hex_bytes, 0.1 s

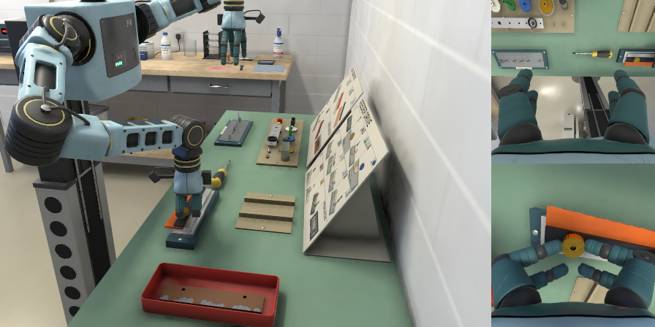R -132 533 856, 0 100 0, -5 0 100, 22, tips 19 -19 109, 19 20 109, -19 14 107, -19 -14 107. L -34 222 1274, 0 100 0, -18 0 -98, 112, tips 19 66 131, 19 -66 131, -19 -66 131, -19 66 131. Base. Camera 577, 0 41 91, 100 0 0

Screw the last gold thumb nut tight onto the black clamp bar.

8057F08017FF8028D9D248007F380080083380D800800800800800800800800800800800800000800800800800800800800800800800800800800800800
